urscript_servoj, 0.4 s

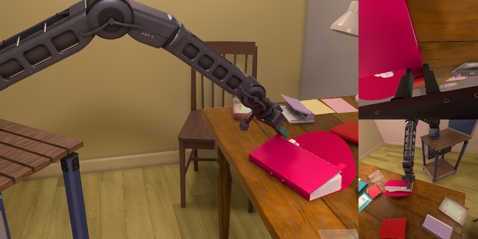R joints -36 60 16 71 -5 12 -15, 855 670 76, 33 54 -77, -86 52 0, 20. Camera 1287 -644 689, -50 78 -38, 85 53 -4
servoj([-0.6239, 1.0553, 0.2739, 1.2345, -0.0952, 0.2119, -0.2632])
rq_move(208)

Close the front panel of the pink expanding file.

servoj([-0.6874, 1.0730, 0.1733, 1.1690, -0.0659, 0.2615, -0.1699])
rq_move(212)
